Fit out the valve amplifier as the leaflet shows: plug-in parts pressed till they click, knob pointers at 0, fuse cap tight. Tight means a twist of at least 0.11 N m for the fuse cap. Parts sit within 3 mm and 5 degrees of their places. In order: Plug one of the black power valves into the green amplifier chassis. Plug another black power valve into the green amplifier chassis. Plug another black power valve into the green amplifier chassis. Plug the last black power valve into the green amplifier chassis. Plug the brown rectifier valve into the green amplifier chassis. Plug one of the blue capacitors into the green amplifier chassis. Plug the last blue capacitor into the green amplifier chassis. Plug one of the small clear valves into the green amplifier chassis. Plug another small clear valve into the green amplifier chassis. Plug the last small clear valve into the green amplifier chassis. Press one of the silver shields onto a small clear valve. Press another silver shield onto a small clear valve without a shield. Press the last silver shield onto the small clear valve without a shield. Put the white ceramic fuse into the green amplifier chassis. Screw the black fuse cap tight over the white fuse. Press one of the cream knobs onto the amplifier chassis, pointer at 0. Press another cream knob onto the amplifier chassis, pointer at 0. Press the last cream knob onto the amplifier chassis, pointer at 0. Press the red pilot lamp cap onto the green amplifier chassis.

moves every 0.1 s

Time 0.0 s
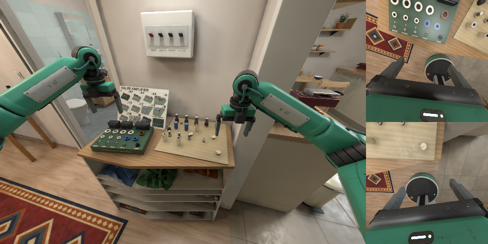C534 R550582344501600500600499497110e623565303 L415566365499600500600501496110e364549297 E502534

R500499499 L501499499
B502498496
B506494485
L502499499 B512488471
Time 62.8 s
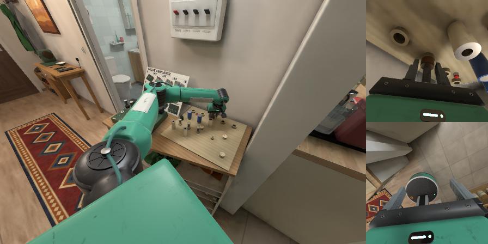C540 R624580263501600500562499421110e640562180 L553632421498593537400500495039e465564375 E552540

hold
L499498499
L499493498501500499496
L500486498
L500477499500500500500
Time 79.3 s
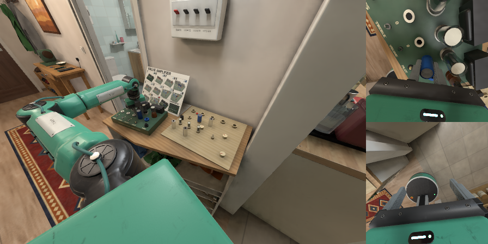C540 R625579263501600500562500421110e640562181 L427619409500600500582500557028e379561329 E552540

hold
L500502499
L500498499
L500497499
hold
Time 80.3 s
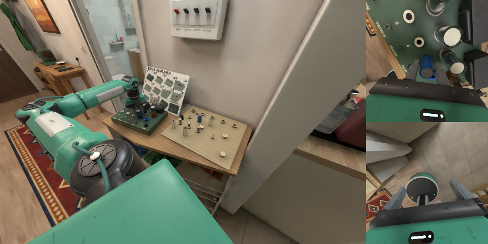C540 R625579263501600500562499421110e640562181 L427619409500600500582500557039e379561328 E552540

hold
L500498499
L500492499
L500482498
L500467498e502502503
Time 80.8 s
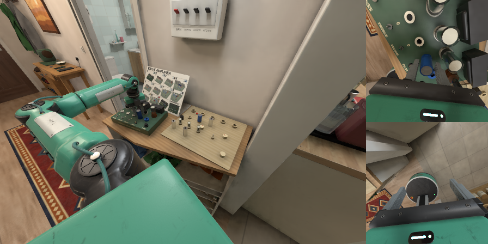C540 R625579263501600500562499421110e640562180 L427615409500600500582500557039e379561328 E552540

L500456498e504502506
L502458499
L506468499499501500500
L522482499499503500500
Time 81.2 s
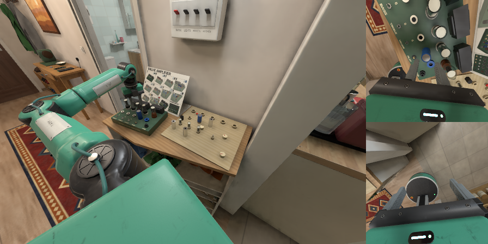C540 R625579263501600500562499421110e640562181 L428600409500600500583500556039e380562330 E552540

L540492499500505500500
L556498500500509500500e520498527
L563499500500512500511
L566499500500514500500
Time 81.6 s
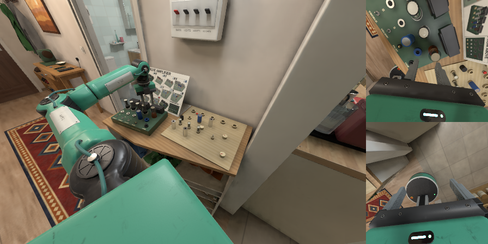C540 R625579263501600500562499421110e640562180 L449599409500600500589500546050e387560341 E552540

L566499499500515500500
L567498499500516499500
L567499499500516499500
L566500500501516500500
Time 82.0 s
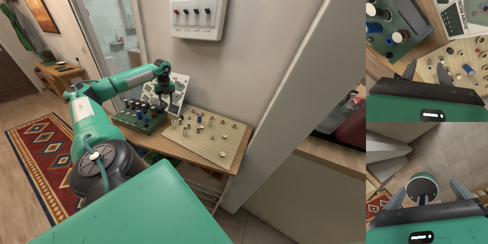C540 R625579263501600500562499421110e640562180 L477599409500600499597500525050e402556355 E552540

L566502500501516500500
L566505500500516499500
L565509499500514499500
L564515499501512500500
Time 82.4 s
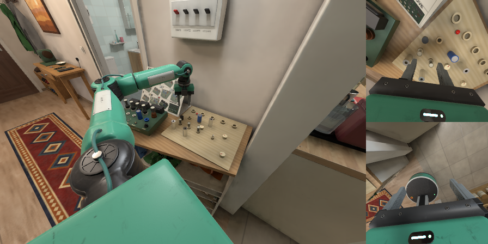C540 R625579263501600500562499421110e640562180 L504601409500600499600500503050e421554366 E552540

L560520499501511500500e552498519
L549525499500507499500
L535526500500503499500
L518524499
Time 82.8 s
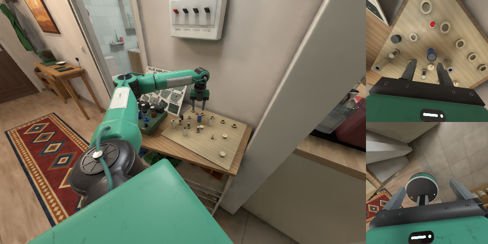C540 R625579263500600500562499421110e640562180 L525611409500600499600500492050e439554373 E552540

L506517499
L500508499
hold
hold
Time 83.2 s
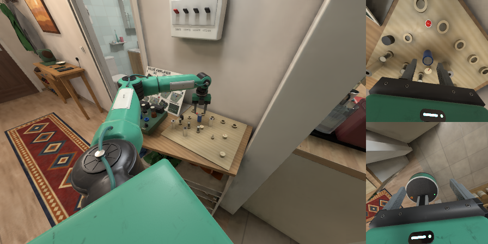C540 R625579263501600500562499421110e640562180 L527616409500600499600500492050e441556373 E552540

hold
L500505499
L500513499501500500500
L500522499
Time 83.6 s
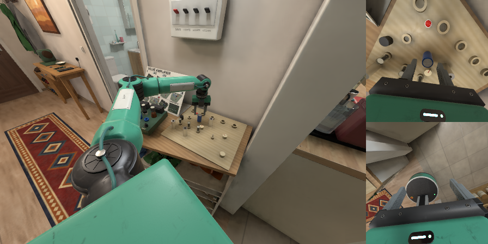C540 R625579263501600500562499421110e640562180 L527620410500600500600500492050e441556373 E552540

L500526498
L500521499
L500514499
L499506499
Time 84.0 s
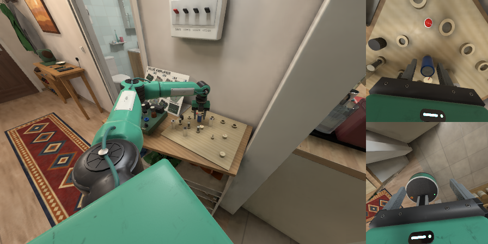C540 R625579263501600500562499421110e640562180 L527629409500600500600500492050e441559373 E552540

L499503498
hold
hold
L500498499500500500460
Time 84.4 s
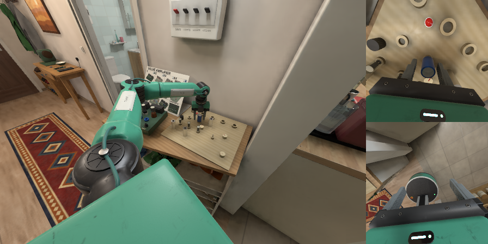C540 R625579263501600500562499421110e640562180 L527629409500600500600500492050e441559373 E552540

L500498499500500500460
L500499499500500500460
L500499499500500500490
L500498499500500500490
L500494499500500500490
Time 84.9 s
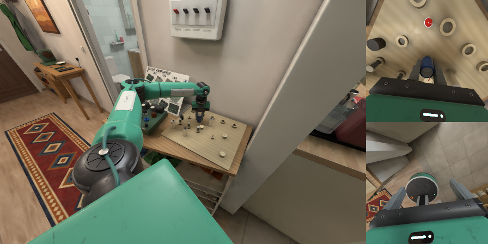C540 R625579263501600500562499421110e640562180 L527629410500600500600500492029e442559373 E552540

L500487498
L499479498
L499474498
L499477499
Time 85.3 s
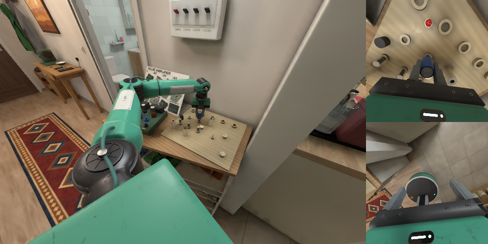C540 R625579263501600500562499421110e640562180 L527622409500600500600500492029e441558373 E552540

L500483499
L500491499
hold
hold
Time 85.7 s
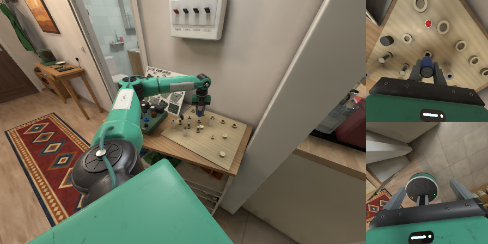C540 R625579263501600500562499421110e640562180 L527618409500600500600500492029e440557373 E552540

L499492498
L497483498
L490469498e494490498
L481459496e486488496
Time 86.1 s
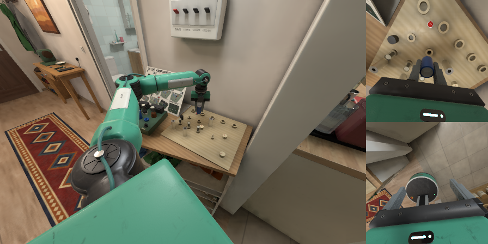C540 R625579263500600500562499421110e640562180 L524610409500600500600500492029e438555372 E552540

L468455495500499500500e474490492
L456458495500498500500
L447465494500498500500
L442473494500497500500
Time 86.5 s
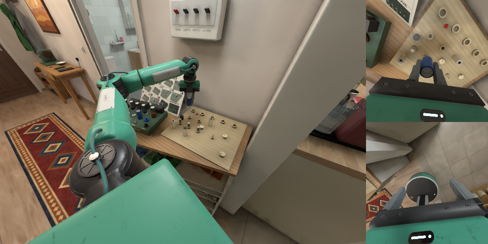C540 R625579263500600500562499421110e640562180 L506594408501600501600499494029e424552368 E552540

L439481493499496501500
L437487493499496501500
L436493493500496501500
L435497493500496500500
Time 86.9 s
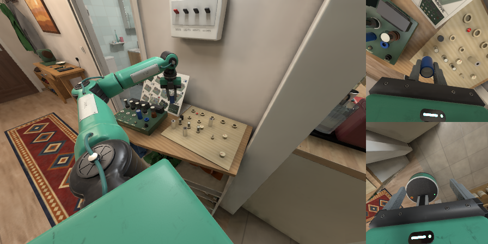C540 R625579263500600500562499421110e640562180 L480589406500600500600500501029e405555357 E552540

L435499493500496500500
L436499493500496501500e466511468
L438499493500497501500e470513469
L440499494500497501500
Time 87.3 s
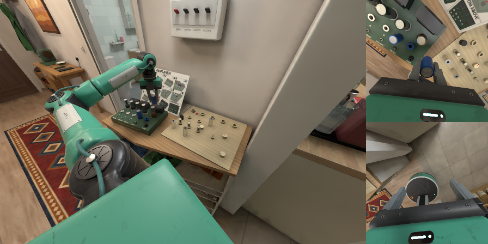C540 R625579263500600500562499421110e640562180 L454589404500600500600500505029e390560343 E552540

L448499494e476502471
L459501495e480493475
L477512497500499500500e487489483
L491526498
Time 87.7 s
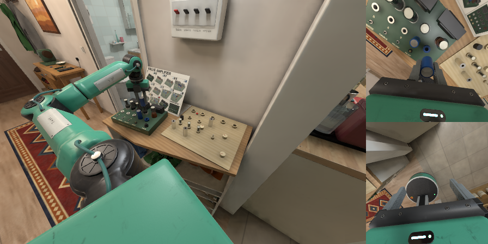C540 R625579263501600500562499421110e641562181 L439593403500600500600500508029e381559333 E552540

L499536499
L500538500
L499529499
L500517498
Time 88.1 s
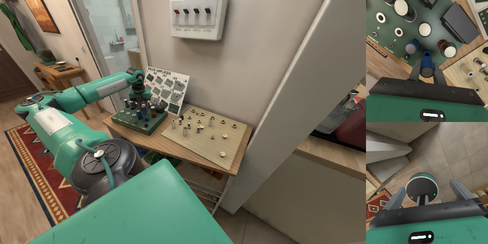C540 R625579263501600500562499421110e640562180 L439608402500600500600500508029e380557330 E552540

L500507498
hold
hold
hold
L500505500
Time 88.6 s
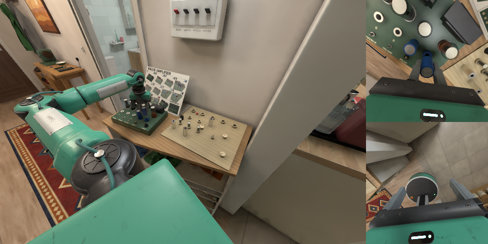C540 R625579263501600500562499421110e640562180 L439609402500600500600500508029e380557330 E552540

L500512500
L500514500e502503502
L500513500
L500510499
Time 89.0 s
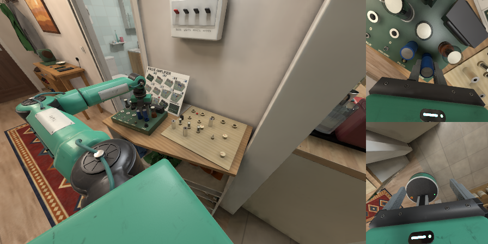C540 R625579263501600500562499421110e640562180 L439615403500600500600500508029e380558330 E552540

L500508498
L500507498
L500510499
L500512500
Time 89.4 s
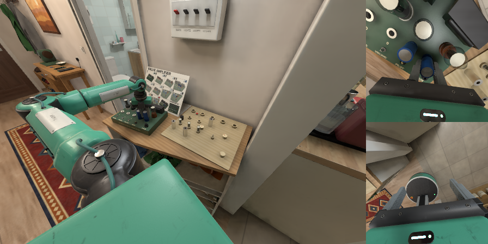C540 R625579263501600500562500421110e640562181 L439618403500600500600500508029e380557331 E552540

L500511500
hold
hold
L499507500
hold
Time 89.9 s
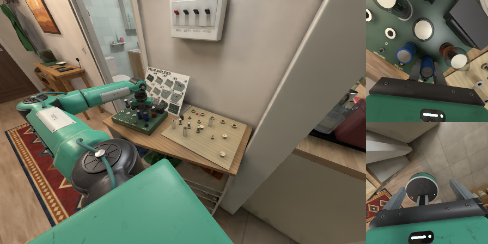C540 R625579263500600500562500421110e640562182 L439619404500600500600500508029e380557332 E552540

hold
L499502500
L499498500
L500497500
hold
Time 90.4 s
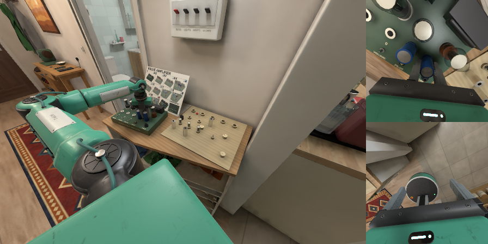C540 R625579263501600500562499421110e640562181 L439619403500600499600500508029e380557331 E552540

hold
hold
L500497500501500500515
L500497500501500500510
hold
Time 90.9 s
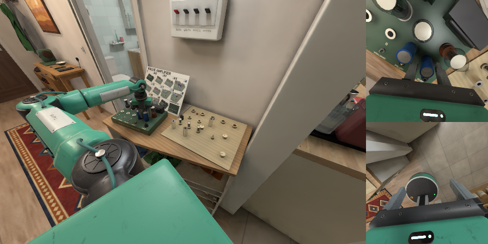C540 R625579263501600500562499421110e640562181 L439618403500600500600500508042e380557331 E552540

hold
L499497498
L499491498
L500483498
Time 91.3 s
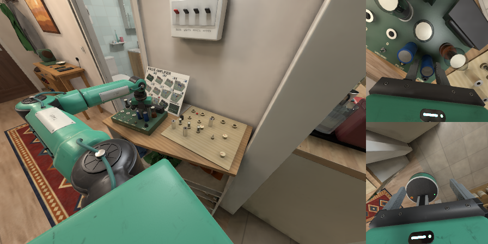C540 R625579263501600500562499421110e640562181 L439617403500600500600500508039e380557330 E552540

L500469499e501502502
L500458499e502504503
L502459498e504503506
L508468498
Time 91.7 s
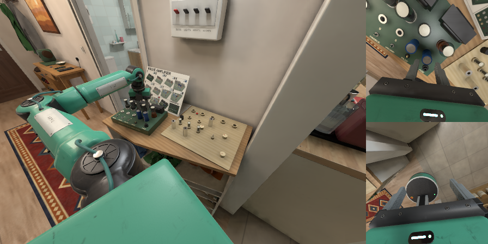C540 R625579263501600500562499421110e640562181 L439603403500600500600500508039e380558331 E552540

L524483500500496500500
L541493501500491500500
L555498502500486500500
L562499502500482500504
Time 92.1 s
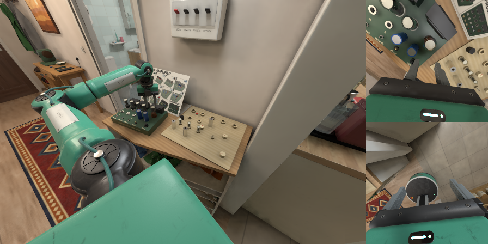C540 R625579263501600500562499421110e640562181 L454598404500600500598500519039e387557340 E552540

L565502502500479500500
L564506502500479500500
L561515502500482499497
L556524501500485499500
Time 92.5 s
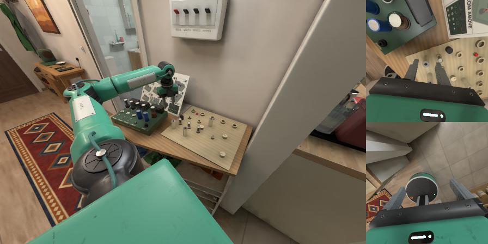C540 R625579263501600500562499421110e640562180 L481602405500600500589500546039e402556355 E552540

L542532500500491500500
L526534500500496500500
L512528499501499499500
L503518499
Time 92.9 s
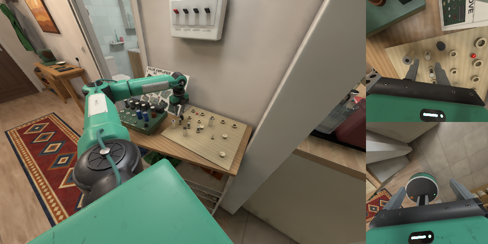C540 R625579263501600500562499421110e640562180 L493615405499600500584501554040e411557361 E552540

L500508499
hold
L500499499500500500500
hold
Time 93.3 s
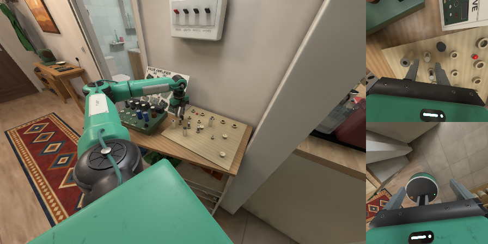C540 R625579263501600500562499421110e640562180 L494618405500600500584500554040e411557361 E552540

L500499498
L499505497
L499513497
L499522497
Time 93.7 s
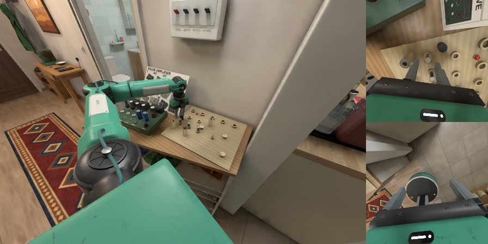C540 R625579263501600500562499421110e640562180 L493620405500600500584500554040e411557361 E552540

L500527498
L500524499
L500515499
L499507499
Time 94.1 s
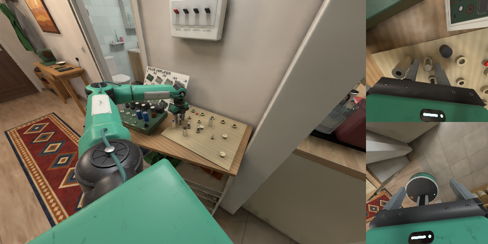C540 R625579263501600500562499421110e640562180 L494630405500600500584500554040e412559361 E552540

L499503499
hold
hold
L500499498500500500460
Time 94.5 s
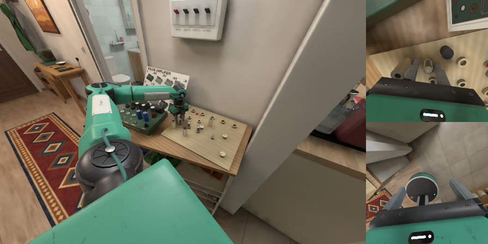C540 R625579263501600500562499421110e640562180 L493631405500600500584500554040e412559362 E552540

hold
hold
hold
L499497499
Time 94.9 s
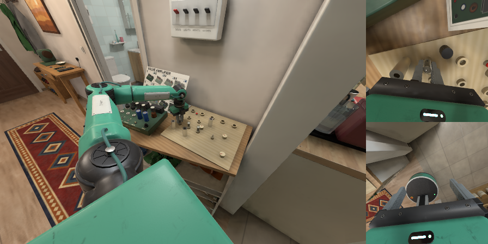C540 R625579263501600500562499421110e640562180 L494631405500600500584500554019e412559362 E552540

L499491499
L499483499
L500471498
L500463498
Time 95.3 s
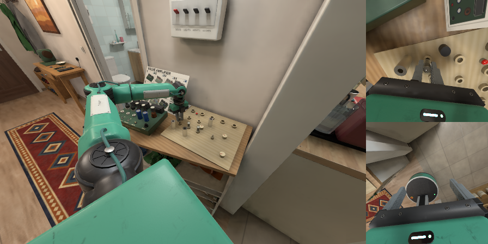C540 R625579263501600500562499421110e640562180 L493625405500600500584500554019e411558361 E552540

L500467498
L500477499
L501489499
hold
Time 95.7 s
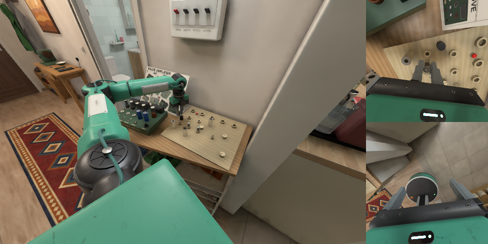C540 R625579263501600500562499421110e640562180 L494615405500600500584500554019e411557361 E552540

L500499498
hold
hold
hold
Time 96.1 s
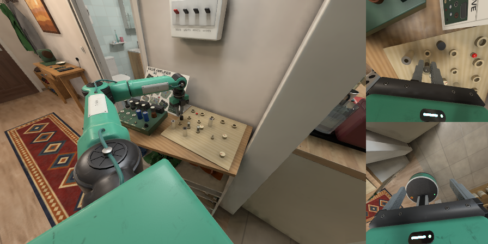C540 R625579263501600500562499421110e640562180 L494615405500600500584500554019e411557361 E552540

L498491499
L495482500
L485470502500499500500
L472462504
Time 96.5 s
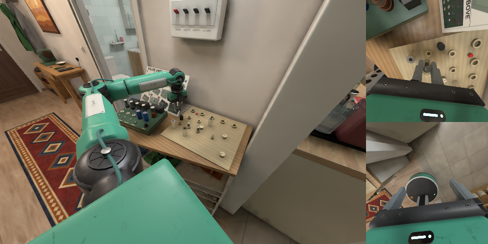C540 R625579263500600500562499421110e640562180 L489607406500600500584500554019e409556360 E552540

L456461507500498500500
L446466509500498500500e474499481
Re499502502 L440473511500498500500e474503479
L437480511500497500500e475504479
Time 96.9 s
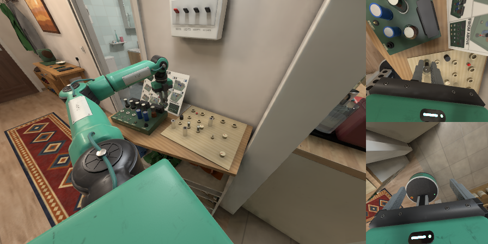C540 R625578263501600500562499421110e640562181 L467593410501600500582499557019e398555352 E552540

L436485512500496501500e476503479
L435490512500496501500e480502480
L435494512500497501500e482502480
L435497511500497500500e485503481
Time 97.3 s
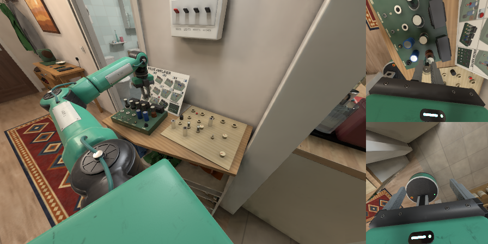C540 R625578263501600500562499421110e640562181 L440590416500600500579500561019e389556342 E552540

L435499512501496500500e486503483
L434501512501496501500e489502486
L434503511500497501500e492501490
L436504511500497501500e495499494
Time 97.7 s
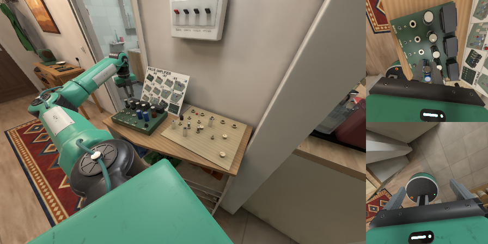C540 R625579263501600500562499421110e640562180 L413592422501600499576500565019e384558336 E552540

L439506511e497499496
L444507511501498501500e499499498
L458512508
L473518504
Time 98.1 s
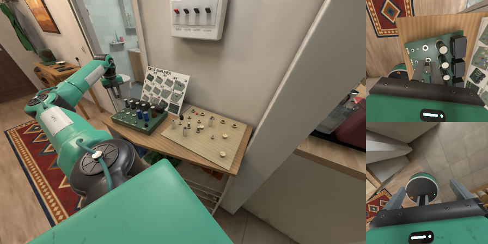C540 R625579263501600500562499421110e641562180 L392596426500600500575500567019e383558335 E552540

L488528502
L496534500
L500529499
L501519499
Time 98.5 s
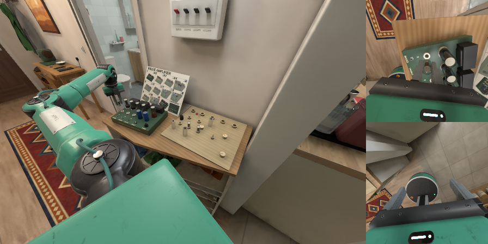C540 R625579263501600500562499421110e640562180 L390609426500600500575500567019e382558333 E552540

L501508499
hold
hold
L500504498e501505500
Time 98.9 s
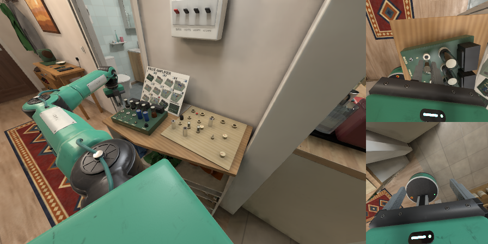C540 R625579263501600500562499421110e640562180 L390611427500600500575500567019e382558333 E552540

L501510497
L501513497
L500512498
L499510499
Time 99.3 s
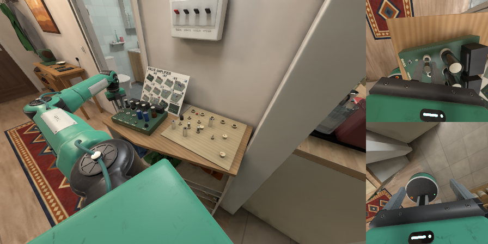C540 R625579263501600500562499421110e640562180 L391617426500600500575500566019e382560333 E552540

L500507499
L500507499
L500507498
L500507499
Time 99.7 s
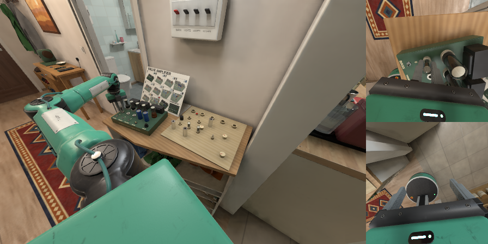C540 R625579263501600500562499421110e640562181 L391620426500600500575500567019e382560333 E552540

L500508499
hold
hold
L500501499
L500498499
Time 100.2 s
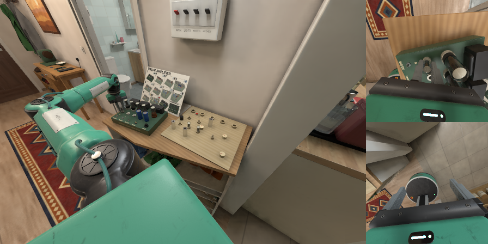C540 R625579263500600500562499421110e640562181 L391621426500600500575500567019e382560334 E552540

L500497499
hold
hold
L500497499501500500515
